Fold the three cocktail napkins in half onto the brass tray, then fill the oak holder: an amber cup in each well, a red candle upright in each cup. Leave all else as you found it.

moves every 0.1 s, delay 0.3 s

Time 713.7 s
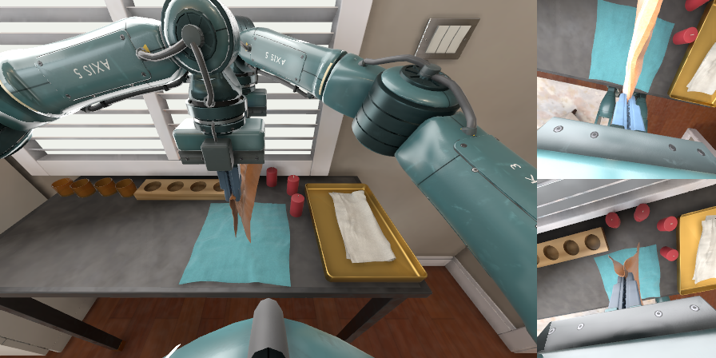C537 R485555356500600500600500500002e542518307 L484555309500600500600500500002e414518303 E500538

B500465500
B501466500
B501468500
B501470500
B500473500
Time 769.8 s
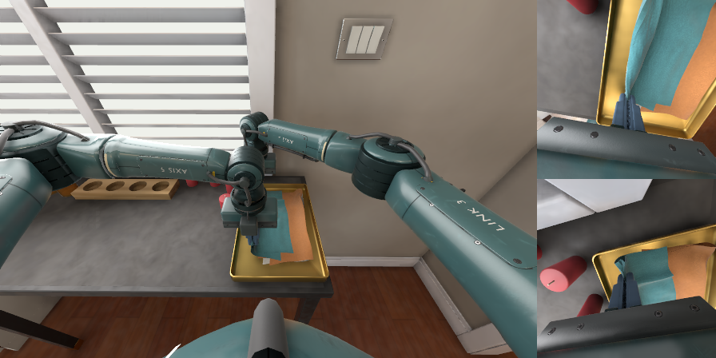C537 R490601363500600500600500499002e546542312 L490601316500600500600500499002e416535308 E500538

R499503501
hold
hold
hold
R499500500500500500510 L499500500500500500510
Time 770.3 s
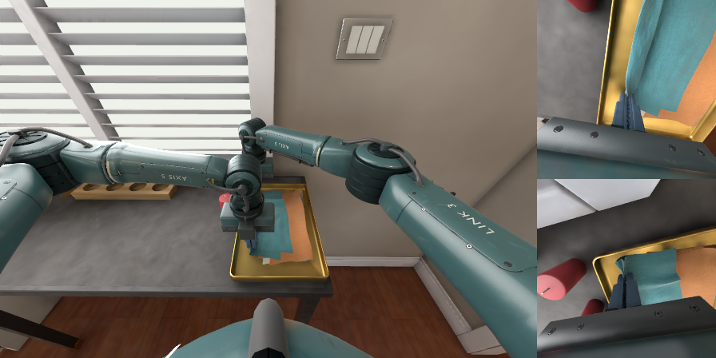C537 R490603363500600500600500499002e545544312 L489603316500600500600500499002e415536308 E500538

R498500500 L499500500500500500511
L498500500
R498500500500500500507 L498500500500500500506
R498500500 L498500500
R497499500500500500507 L498499500500500500507
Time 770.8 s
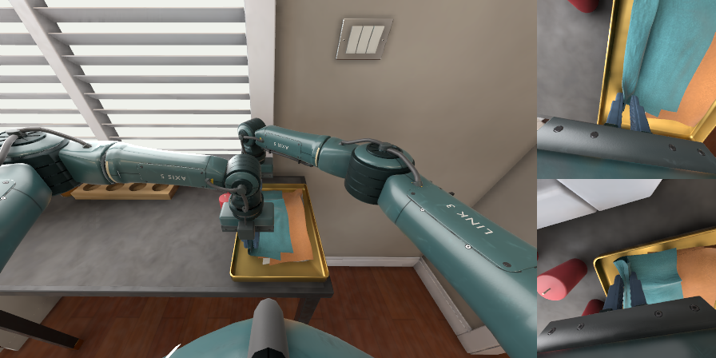C537 R489603363500600500600500499016e544544312 L488603316500600500600500499017e415536308 E500538

R498499500 L498499500
R498499500500500500503 L498499500500500500503
R499497500 L498497500
R499494500500500500503 L499494500500500500503
R499490500 L499490500
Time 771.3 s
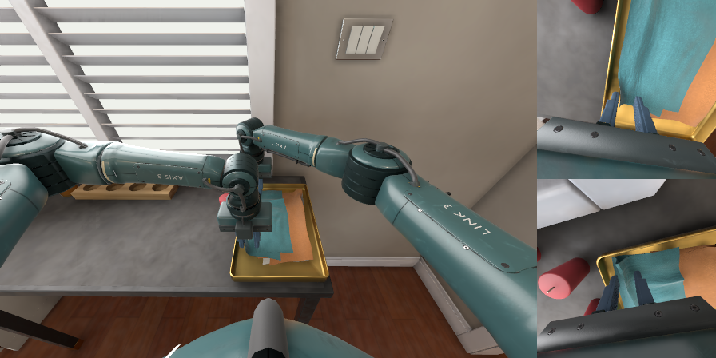C537 R488603363500600500600500499030e543544311 L487603316500600500600500499029e413536308 E500538

R499487500500500500503 L499487500500500500504
R499485500 L499486500
R499484499500500500504 L500485500500500500504e498488498
R499483499 L499483500
R498481500500500500503 L498482500500500500504
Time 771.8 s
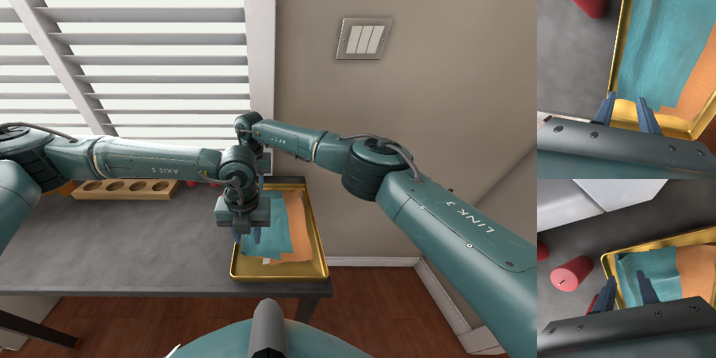C537 R487597363500600500600500499036e542541311 L487597316500600500600500499036e413533307 E500538

R497480500 L497480500
R497478499500500500503 L497478500500500500505
R498476498 L497476500
R497476498500500500503 L497476500500500500504
R496476498 L497476500
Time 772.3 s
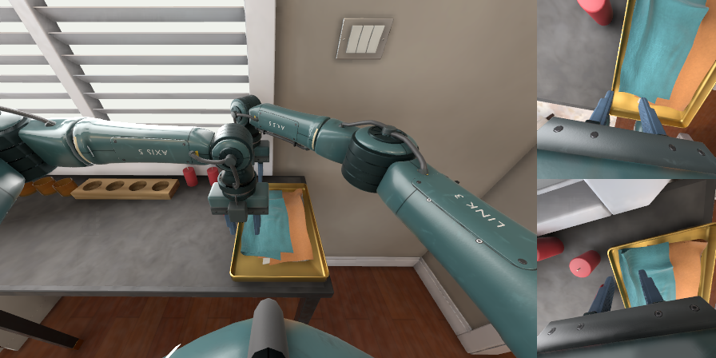C537 R486585363500600500600500499046e541535311 L486585316500600500600500499049e411527305 E500538

R496477498500500500503 L497478500500500500504
R498480499 L497480500
R498483499500500500503 L497482500500500501505
R498487499 L498486500
R498490499 L499491500500500500500
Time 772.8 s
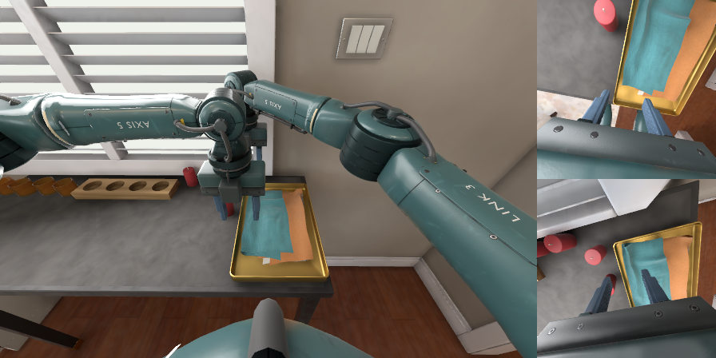C537 R485573362500600500600500499055e538529310 L484573316500600500600500499061e410522303 E500538

R499495500 L500495500
L500498500
hold
hold
hold
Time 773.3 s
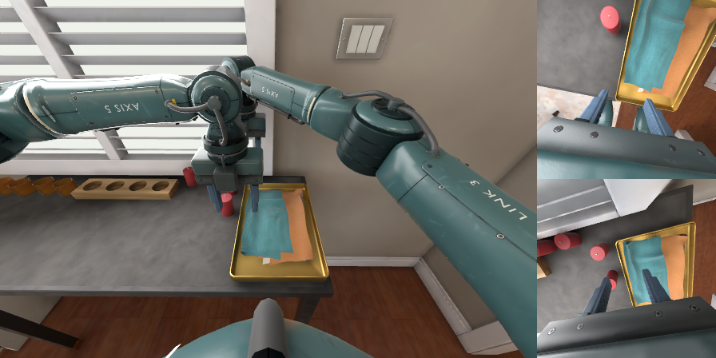C537 R484570362500600500600500499055e536527309 L483570316500600500600500499062e409520303 E500538

B500503500
B500506500
B500509500
B500512500
B500515500
B500518500
B500520500
